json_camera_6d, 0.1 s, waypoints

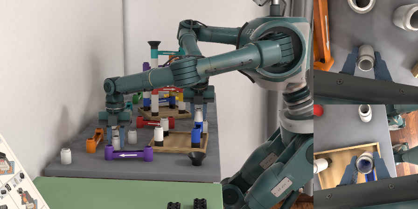R 157 42 1597, 5 84 54, 99 2 -12, 31. L -145 139 1522, 1 98 22, 99 2 -13, 31. Base. Camera 486, -1 -98 -22
{"right": {"position": [0.157, 0.042, 1.597], "rotation": [0.108, -0.542, 0.833, 0.993, 0.017, -0.118], "gripper": 0.031}, "left": {"position": [-0.145, 0.139, 1.522], "rotation": [0.128, -0.216, 0.968, 0.992, 0.019, -0.127], "gripper": 0.031}, "base": [0.000, 0.000, 0.000]}

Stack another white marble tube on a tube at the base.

{"right": {"position": [0.157, 0.043, 1.597], "rotation": [0.115, -0.538, 0.835, 0.992, 0.020, -0.124], "gripper": 0.045}, "left": {"position": [-0.145, 0.139, 1.521], "rotation": [0.126, -0.215, 0.968, 0.992, 0.021, -0.124], "gripper": 0.000}, "base": [-0.001, 0.000, 0.000]}
